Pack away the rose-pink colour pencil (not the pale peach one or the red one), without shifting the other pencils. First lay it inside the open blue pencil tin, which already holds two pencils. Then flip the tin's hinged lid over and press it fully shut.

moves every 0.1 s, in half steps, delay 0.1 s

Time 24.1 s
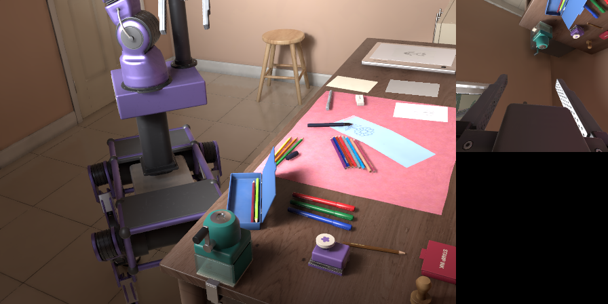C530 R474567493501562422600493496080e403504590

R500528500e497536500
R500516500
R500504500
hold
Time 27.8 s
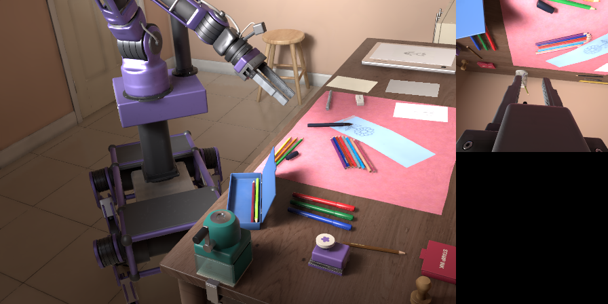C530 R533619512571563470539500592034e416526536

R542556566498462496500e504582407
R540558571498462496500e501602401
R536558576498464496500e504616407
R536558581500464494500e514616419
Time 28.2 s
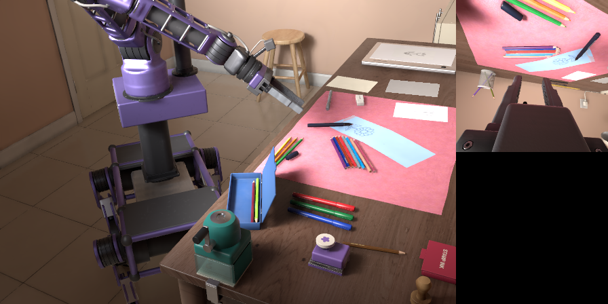C530 R541629525578561488515500599034e417540520

R534558583500464494500e524612434
R531554580501468496500e533594451
R527548570501470496500
R521534550500478497500
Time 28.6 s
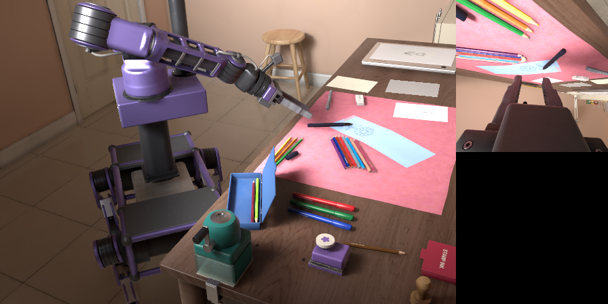C530 R548642544581558510487500599034e424567504

R512522531501486499500
R505510515
hold
hold
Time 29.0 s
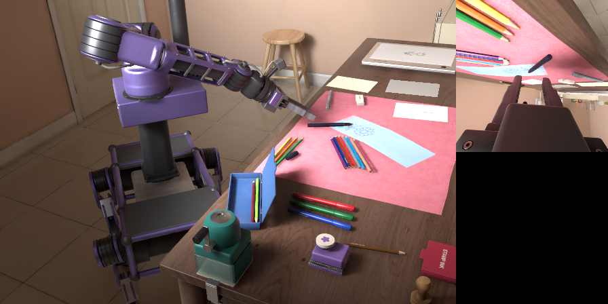C530 R550646548580557516481500598034e427570503

hold
R504506507500502500500
R510514515499506501500
R519526524500510503500
R522534529500512503500
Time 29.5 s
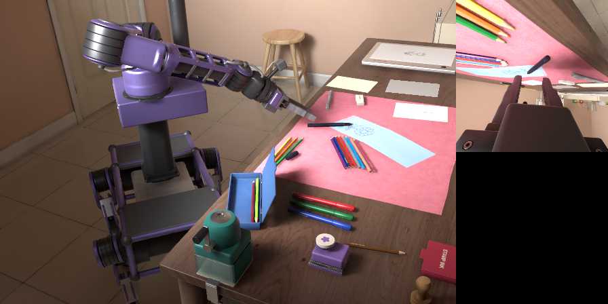C530 R551647550581558514483500599034e429573502

R516534521499510501500
R507528513
R502524504500502500500
R500518500
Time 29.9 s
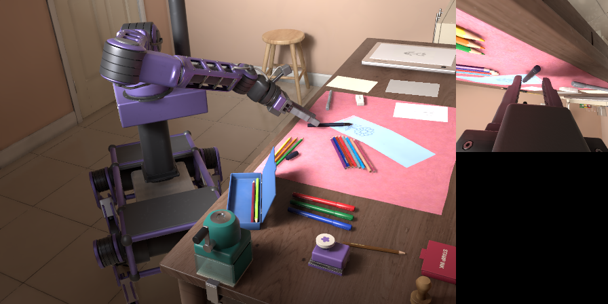C530 R554654554581559508489501599034e437584500

R500510500
hold
R500500500
hold
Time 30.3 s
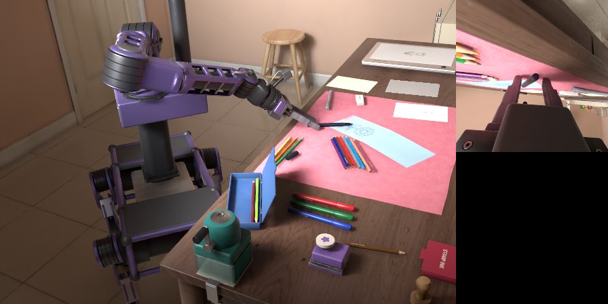C530 R554656554581559508490500599034e437587500

hold
R500504500
R500508500
hold
hold
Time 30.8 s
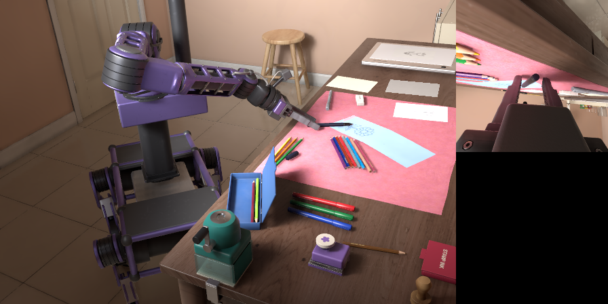C530 R554656554581558508490500599034e437587500

R500502500
R500498500499500501490
R500498500499500501490
R500498500500500500473
